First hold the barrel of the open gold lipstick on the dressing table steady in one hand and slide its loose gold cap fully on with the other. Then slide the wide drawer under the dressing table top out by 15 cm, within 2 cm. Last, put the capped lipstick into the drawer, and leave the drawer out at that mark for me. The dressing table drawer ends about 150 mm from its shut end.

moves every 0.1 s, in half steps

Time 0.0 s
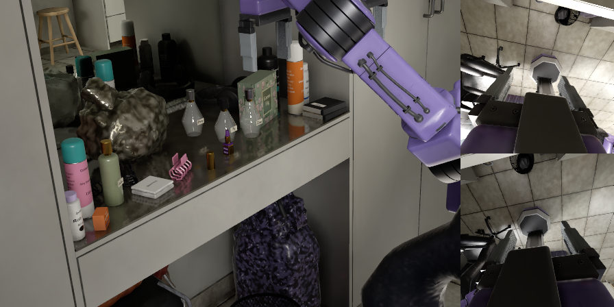C522 R571587635500600500568500574094e655543635 L510579573500600500568500574094e531545494

hold
R490508502502500503500 L496508508501502502500
R472522505506500508500 L485522520504508502500
R445546512514498517500 L473544541508514504500
R418568519522498524500 L459564560513520505500
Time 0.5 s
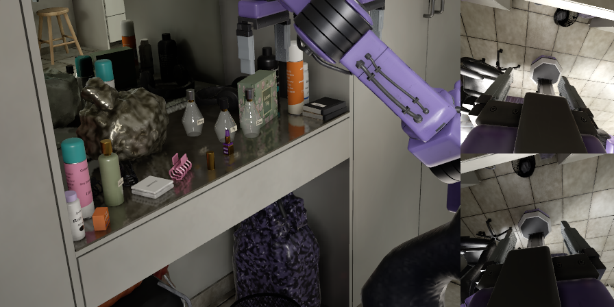C522 R568589635496600503568500574094e653544635 L509582575499600502570500571094e530546496

R400582524526498530500 L451580576515526507500
R390588524529498534500 L445588582517528507500e455556541
R385590524530498535500 L443590586519530509500e457560543
R385592524530496535500 L444590588519530509500e459562543
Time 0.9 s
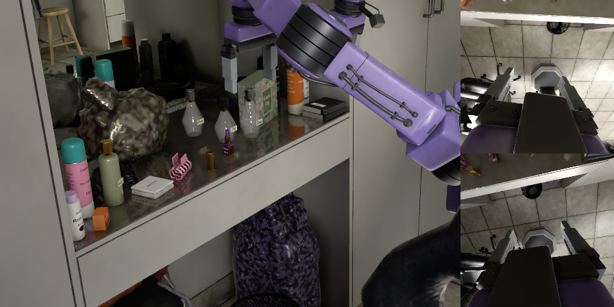C522 R552602639480597517567500574094e646548638 L501595587496599510579497561094e523553502

R385590524530496535500 L443590586520530511500e465560544
R385590524531496537500 L444592588520530511500e470560548
R385590524531496537500 L444592588520530511500e474562550
R384588523531496537500 L444590588519530509500e479564554
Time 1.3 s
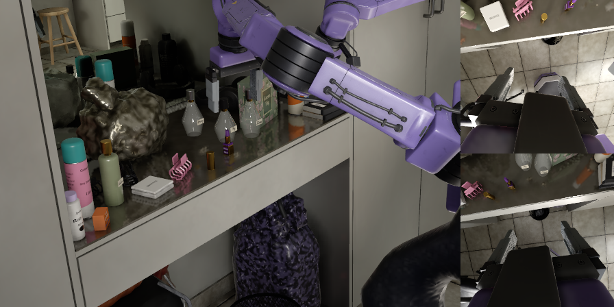C522 R534617643463587532566500575094e636554638 L492609601494598520588496547094e518563509

R386588522531496537500 L443590586519530509500e483566556
R386588522531496537495 L443590586519528509500e489570557
R388588522530496535500 L446592587520528511500
R388586522530496535474 L448592586520528511469
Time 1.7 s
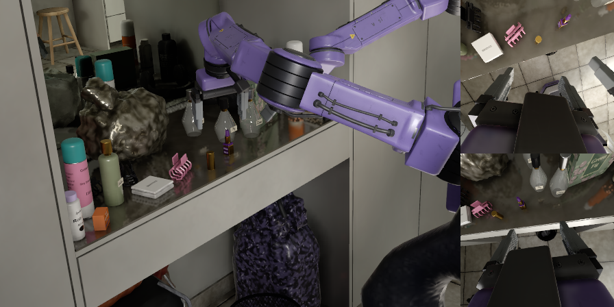C522 R518629646449575543565501576089e623562636 L484621612494596529594496534094e516573519

R392582520529496534500 L457594581520528511500
R398578518529496534487 L467596572519528509460
R410566512525496529500 L479588561516524509483
R430554508522496524500 L488574545513520508500
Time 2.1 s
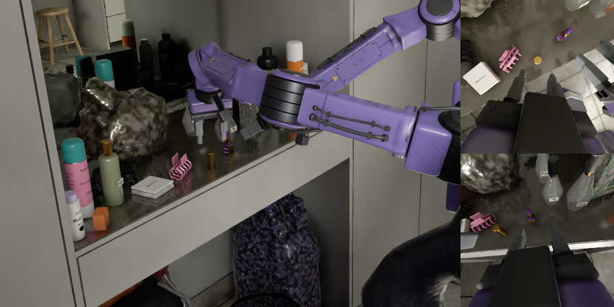C522 R500643649436556552563500577050e610575630 L477637626495592539599498517046e517584529

R452534504515498519500 L495550531511514505500
R474518501
R488506501
hold
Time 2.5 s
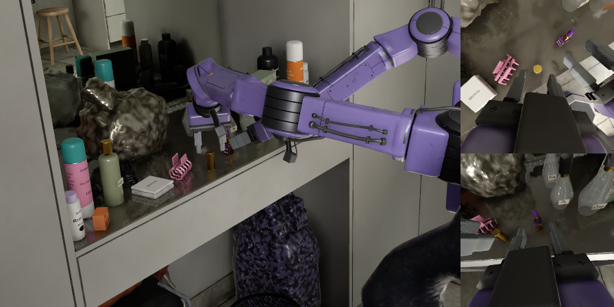C522 R494647650431547555563500578050e605582627 L477644630496590544599500511046e517589531

hold
hold
R498502501 L500502500
R493508507 L499510506
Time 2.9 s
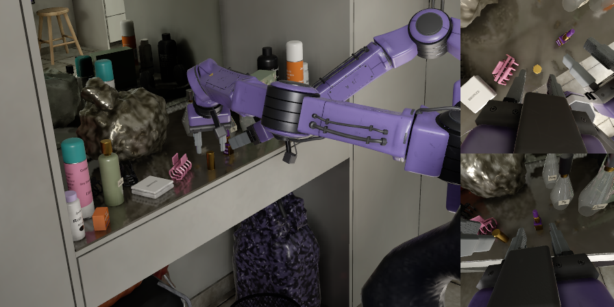C522 R494648650431547555563500578050e605582627 L477644630496590544599500511046e517589531

R486516515500498500494 L498520511500500500496
R476528524 L498536518
R469534529500498500490 L497544524
R468536527 L499546523
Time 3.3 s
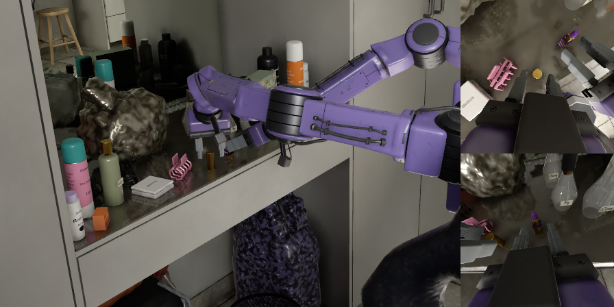C522 R490652653431547555562500579040e604587626 L476649632496590544599500511042e519592535

R473528521 L498538518
R482518513 L501524512
hold
L501504502
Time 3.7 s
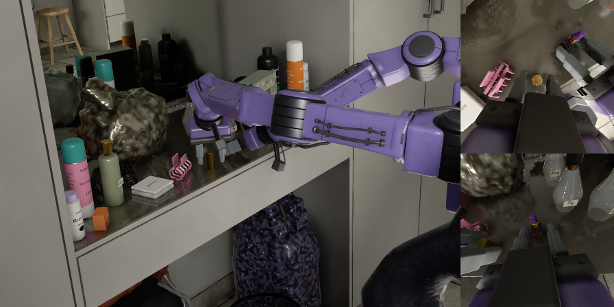C522 R487655656430547554562500579040e601594624 L476653634496590544599500511042e521595538

R500500500500500500473 L500502500498500501460
L500500500500500500460
L500500500500500500469
hold
L500496500
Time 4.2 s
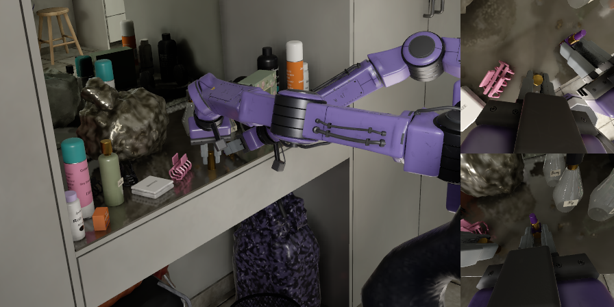C522 R487655656431547554562500579019e601594624 L476653634496590544599500511019e521595539

R500500500500500500492 L500482500
R500498500 L500464500
R501492494500492500500 L500436500
R504488485500484500500 L503416500e500470497
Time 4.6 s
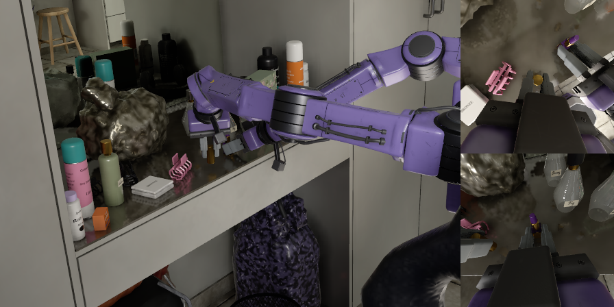C522 R487654655430547553560500580019e602594624 L476647634496590544599500511019e521593538

R508486470500476500500 L515406511
R514490454500470500500 L532414524
R517496444500468500500 L551438542
R518502446500470500500 L565468555
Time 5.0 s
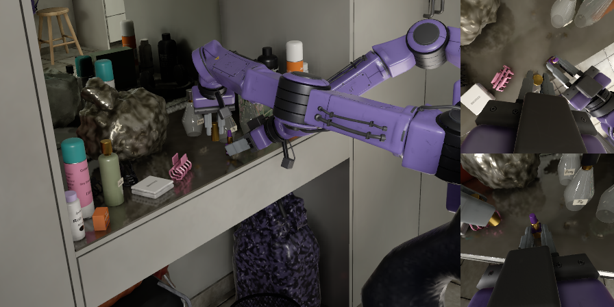C522 R489653649422547542548500588019e605588629 L481635638496590544599500511019e523588540

R514510461500476500500 L565488555
R506512477500482500500 L555500547
R502512489 L535502529
L518502515
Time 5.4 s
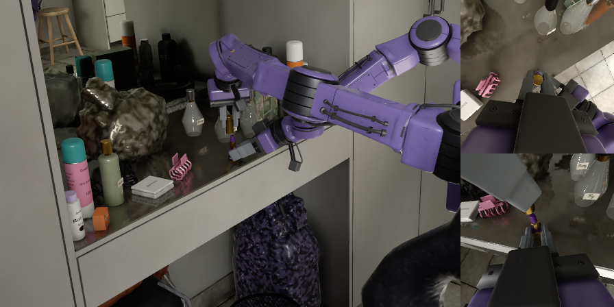C522 R490655645419547535539500592019e607587632 L489634645496590544599500511019e528587546

hold
R500500500
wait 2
L504506499
L506514498
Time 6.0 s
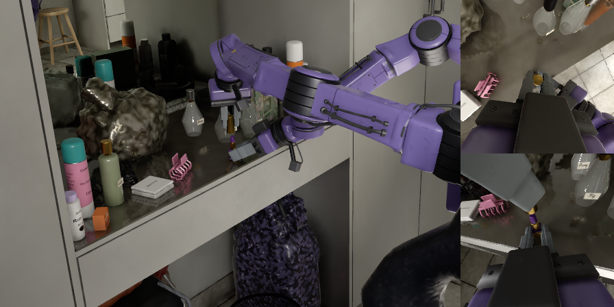C522 R490655645419547534539500592019e608588632 L489635646496590544599500511019e528587546

L505524497
L503534498
L502542499
L502546499
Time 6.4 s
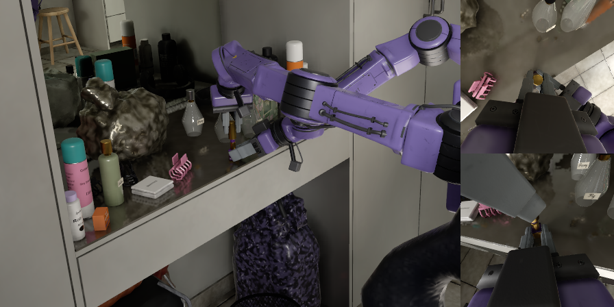C522 R490655645419547534539500592019e608588632 L490639645496590544599500511019e527588545

L500544500
L500540500
L500538500
L500536500
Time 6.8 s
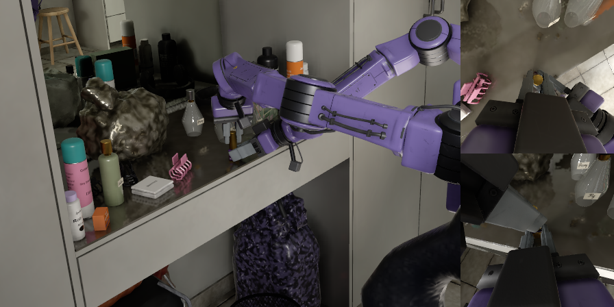C522 R490655645419547534539500592019e608588632 L490645645495590544599500511019e526591545

L502536499
L502540499
L500540500
L500538500
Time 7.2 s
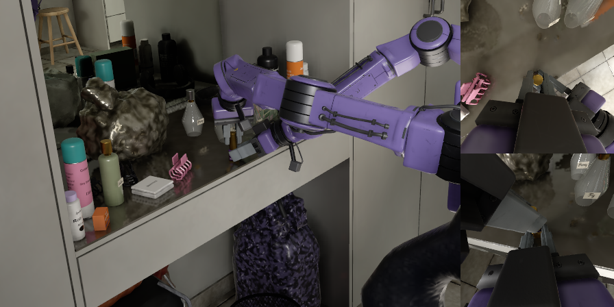C522 R490655645419547534539500592019e607588632 L490645645495589546599500511019e526591544

L500530500
L500518500
L500506500
L502498499
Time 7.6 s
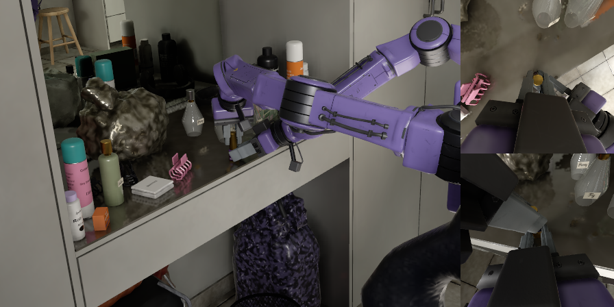C522 R490655645419547534539500592019e608588632 L490646645495589545599500511019e526591544

L502494499
L502490499
hold
L502490499
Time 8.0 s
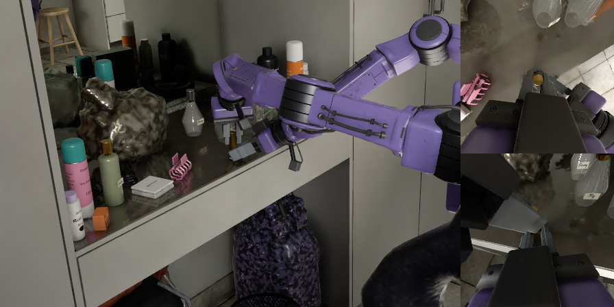C522 R490654645419547534539501592019e608587632 L490645645495590544599500511019e526590544

hold
hold
hold
R500506500502500499526
hold
